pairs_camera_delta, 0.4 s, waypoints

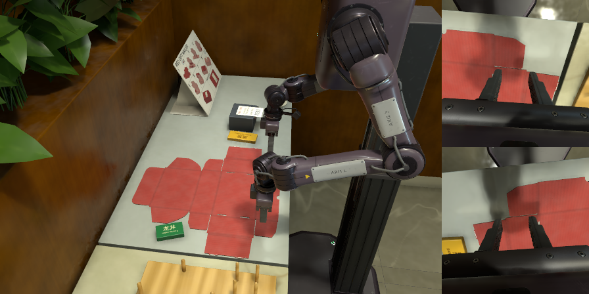R 194 -7 1537, 0 85 53, -16 53 -84, 42. L 136 208 1254, 3 74 67, -16 66 -73, 42. Base. Camera 1027, -2 -80 -60

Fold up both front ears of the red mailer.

R: position x=-2 y=+50 z=+35 rotation rx=+0.0 ry=+0.0 rz=+0.0 | L: position x=+1 y=+50 z=+36 rotation rx=-0.2 ry=+0.4 rz=-0.4 | base forward=+0 left=+0 turn_left=+0.0
